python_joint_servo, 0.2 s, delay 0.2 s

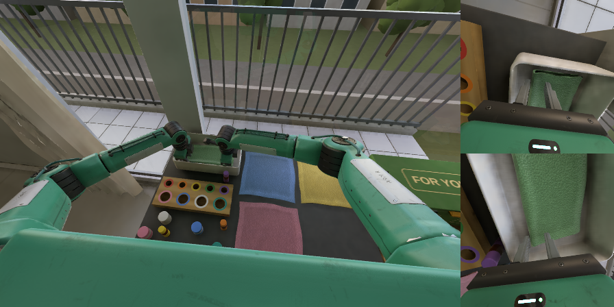R joints 67 6 -95 75 62 -75 -14, 602 60 42, 14 0 -99, 99 -4 14, 30. L joints 47 42 -65 92 54 -78 -47, 608 261 40, 13 -2 -99, 99 -3 13, 30. Torso joints 641. Base. Head 5 52. Camera 131 8 722, 61 5 -79, 9 -100 0
right.servo_j([1.170, 0.112, -1.660, 1.301, 1.076, -1.304, -0.252])
right.gripper.move(0.030)
left.servo_j([0.820, 0.739, -1.138, 1.602, 0.951, -1.369, -0.824])
left.gripper.move(0.030)
torso.move(0.641)
base.move(0.000, 0.000, 0.000)
head.move(0.088, 0.908)

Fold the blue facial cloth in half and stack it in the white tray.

right.servo_j([1.216, 0.133, -1.652, 1.376, 1.108, -1.348, -0.217])
left.servo_j([0.846, 0.770, -1.118, 1.673, 0.979, -1.429, -0.801])
